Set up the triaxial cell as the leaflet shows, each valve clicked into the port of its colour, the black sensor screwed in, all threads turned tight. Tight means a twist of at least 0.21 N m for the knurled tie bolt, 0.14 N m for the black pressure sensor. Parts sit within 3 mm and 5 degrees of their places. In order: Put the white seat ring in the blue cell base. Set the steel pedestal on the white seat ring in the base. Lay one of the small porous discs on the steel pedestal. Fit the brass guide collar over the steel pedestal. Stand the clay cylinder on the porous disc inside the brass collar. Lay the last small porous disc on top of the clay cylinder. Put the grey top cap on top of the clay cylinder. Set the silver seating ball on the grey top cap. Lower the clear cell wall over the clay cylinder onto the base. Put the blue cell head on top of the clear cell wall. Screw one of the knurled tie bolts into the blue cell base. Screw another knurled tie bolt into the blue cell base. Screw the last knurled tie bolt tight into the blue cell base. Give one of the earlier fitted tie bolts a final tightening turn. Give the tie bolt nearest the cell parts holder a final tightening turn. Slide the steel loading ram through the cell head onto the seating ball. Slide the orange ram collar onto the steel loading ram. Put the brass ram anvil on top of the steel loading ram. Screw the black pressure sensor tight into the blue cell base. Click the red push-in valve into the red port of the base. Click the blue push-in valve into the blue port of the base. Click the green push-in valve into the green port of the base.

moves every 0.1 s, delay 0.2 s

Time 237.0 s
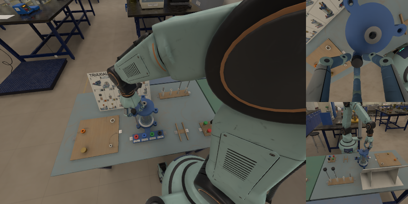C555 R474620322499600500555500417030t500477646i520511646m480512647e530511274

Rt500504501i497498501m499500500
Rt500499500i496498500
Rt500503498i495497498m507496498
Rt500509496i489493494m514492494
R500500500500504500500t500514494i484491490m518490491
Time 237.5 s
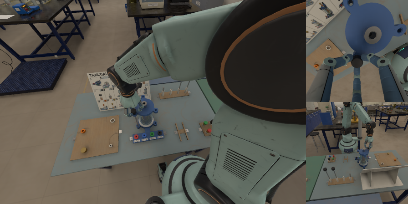C555 R474620322499600500555500417026t500480647i517510647m480511647e530511274

R500500500500524500500t500511495i487493492m514492493
R500500499500546500500i487493493
R500500499500556500500i486493493
R500500499500558500500t500512495i484492492m515490492
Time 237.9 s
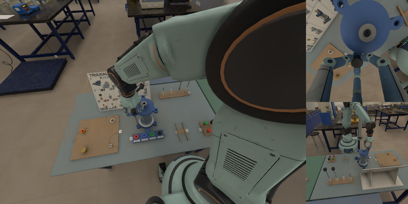C555 R474620322499600500522500403023t500481646i517509646m482511646e530511274

R499500499500558500500t500513494i482491490m517488491
R499500499500558500500t500514493i481491489m517488490
R499500500499559500500
R498500500499559500500
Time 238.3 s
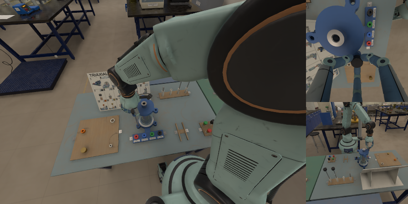C555 R474620321498600500440499420023t500481646i517508646m483511646e530510274

R498500500500559500500
R498500501500558500500
R498499501500558500500
R498499501499559500500
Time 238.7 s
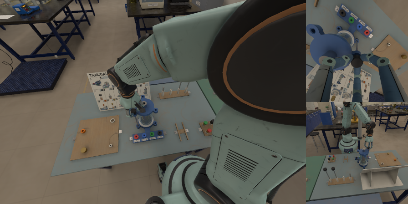C555 R473620321498600501400499496023t500481646i517508646m483511646e530511274

R498500502500559500500i481493490m516488491
R498500502500559500500
R498499502500558500500
R499500503500559500500
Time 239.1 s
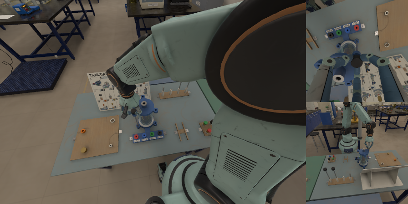C555 R473620321499600500433499574023t500481646i516508646m482510646e530511274

R499500503500558500500
R500499503500559500500
R500500503501558500500
R500500502501558500500
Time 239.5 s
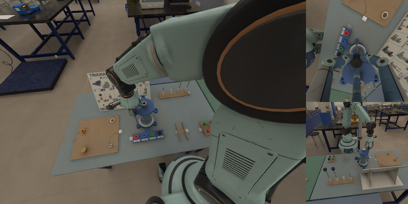C555 R473620322500600500515500599023t500480646i516508646m482510646e529511275

R501499502500558500500
R501500502500558500500
R501500501501559500500
R501499501501558500500i484493491m518489490
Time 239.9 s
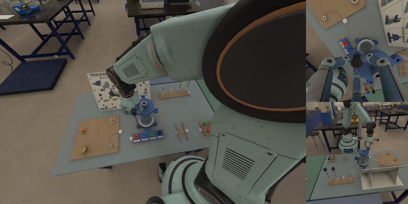C555 R473620322500600500586501551023t500481646i515509646m481510646e530511275

R501500501500558500500
R501500501500554500500
R501499501500534500500
hold
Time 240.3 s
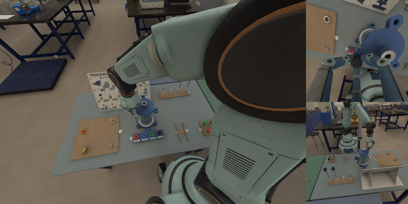C555 R474620322499600500595501469023t500481646i515509646m481510646e530511275

hold
hold
R500500500500497500500t500508497i492496496m510494495
R500500500500490500500t500501500i499500500m501500500
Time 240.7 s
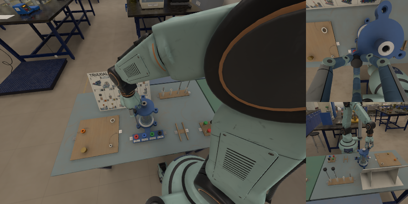C555 R474620322499600500591501459023t500481646i515509646m481510646e530511275

R500500500501471500500t500498500i502501500m498501500
R500500500501452500500t500496500i504502500m497502500
R500500499501443500500
R499500499500442500500i502501500
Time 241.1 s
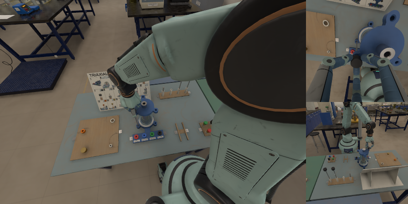C555 R474620322499600500600501498029t500478646i517511646m478511647e530511274

R499500500500443500500t500499500i502501500m500501500
R500500500500443500500t500499500i502501500
R500500500500442500500t500499500
R500500500500443500500t500499500i502501500
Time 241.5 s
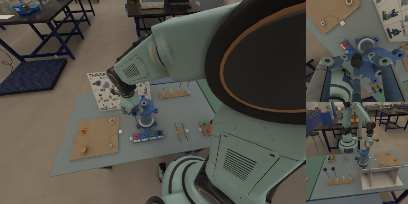C555 R473620322499600501565500576033t500476646i520512646m478512647e530511274

R500500500500442500500
R500500500500442500500
R500500500500442500500
R500500500499442500500
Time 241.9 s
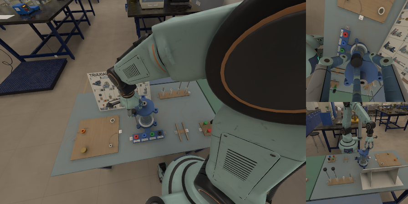C555 R473620322499600501485499599035t500475646i522513646m478512647e530511274

R500500500499442500500
R500500501500442500500
R500500500500442500500
R500500500500443500500
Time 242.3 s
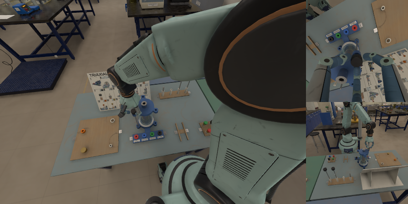C555 R474620322499600500414499551035t500475646i522513646m478512647e530511274

R500500500500443501500
R500500500500442501500
R500500500500442500500
R500500500500442500500
